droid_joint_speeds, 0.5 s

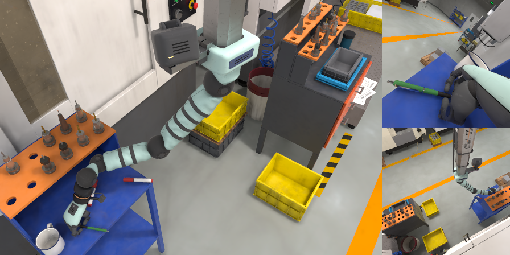R joints 23 35 60 -48 -57 7, 631 -112 -3, 1 0 -100, 94 33 1, 6, tips 16 31 108, 22 60 109, 5 43 75, -11 40 67, -27 38 59. Torso joints 251. Base. Camera 656 630 1241, -43 -52 -74, -76 65 -1

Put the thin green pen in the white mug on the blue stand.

[0.00, 0.00, 0.00, 0.00, 0.00, 0.00, 0.99, 0.000, 0.011, -0.001, -0.002, -0.010, 0.001, 0.000, 0.000, 0.000, 0.000, 0.000, 0.000, 0.000, 0.000, 0.000, 0.000, 0.000, 0.000, 0.000]
